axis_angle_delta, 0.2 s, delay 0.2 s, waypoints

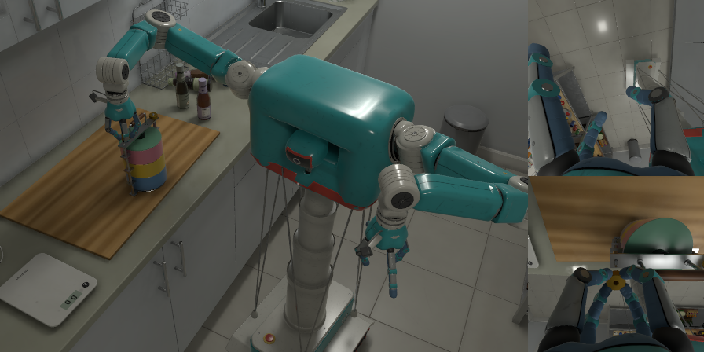R 350 -476 255, 0 0 -100, -84 54 0, 19, tips 0 -16 123, 16 0 123, 0 16 123, -16 0 123. L 363 345 300, 0 0 -100, 67 -74 0, 43, tips 0 28 123, 96 0 109, 0 -28 123, -96 0 108. Base. Camera 1108 555 1167, -62 -43 -66, -59 81 2

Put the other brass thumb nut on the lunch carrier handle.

right position: 0.3 -1.2 -0.6; rotation: 0.28 -0.23 -0.93 0.3; gripper: 0.4; thumb: 0.0 1.1 -0.5; index: -1.6 0.0 -0.8; middle: 0.0 -1.6 -0.8; ring: 1.6 0.0 -0.8
left position: 0.0 0.0 0.0; rotation: 0.87 -0.42 -0.26 0.4; gripper: 4.4; thumb: 0.0 0.0 0.0; index: 0.0 0.0 0.1; middle: 0.0 0.0 0.0; ring: 0.0 0.0 0.0
base: 0.0 0.0 0.0
